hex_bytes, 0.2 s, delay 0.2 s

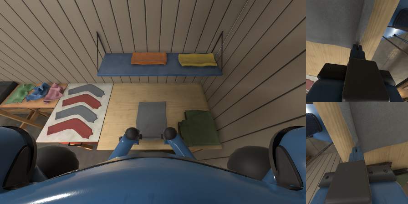R 100 818 177, 0 100 9, 0 -9 100, 4. L -121 818 176, 0 100 9, 0 9 -100, 4. Base. Head 0 58. Camera 858, 0 85 53, 100 0 0

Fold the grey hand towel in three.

80197A7367D77ED7FCFD07FE68973B82980580DFB9800800800800800
